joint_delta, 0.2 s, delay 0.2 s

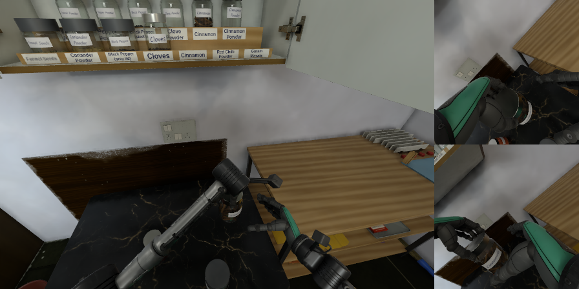R joints -26 38 -15 117 -16 0 123, 399 -128 1016, 41 88 -23, 91 -42 1, 96, tips 15 -14 122, 21 108 123, 4 108 125, -13 109 121, -28 105 101. L joints 27 2 -48 106 -4 -96 43, 435 -50 1053, 0 1 -100, -100 7 0, 65, tips 15 -9 125, 21 -90 125, 4 -90 125, -13 -83 122, -28 -84 109. Torso joints 430. Base. Head 0 36. Camera 89 0 1506, 81 0 -58, 0 -100 0

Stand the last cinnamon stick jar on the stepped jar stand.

R502492497483487511506500t500500500i500500500m500500500r500500500l499500500 L452463535494447517451485t502456488i499528497m500519497r501505499 T525 B500500500
